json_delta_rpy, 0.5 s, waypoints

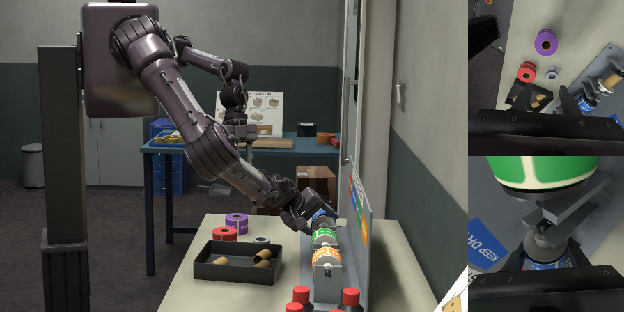R 571 -100 81, 78 26 -57, -63 23 -75, 67. L 388 104 207, 1 -33 -94, 100 0 1, 48. Base. Camera -73 -1640 614, 24 95 -20, 97 -25 0

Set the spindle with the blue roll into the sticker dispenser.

{"right": {"position": {"x": -0.9, "y": 0.0, "z": -7.6}, "rotation": {"roll": 0.0, "pitch": -0.1, "yaw": 0.0}, "grip": 0.75}, "left": {"position": {"x": -0.2, "y": -0.1, "z": 0.1}}, "base": {"forward": 0.1, "left": 0.0, "turn_left": 0.0}}
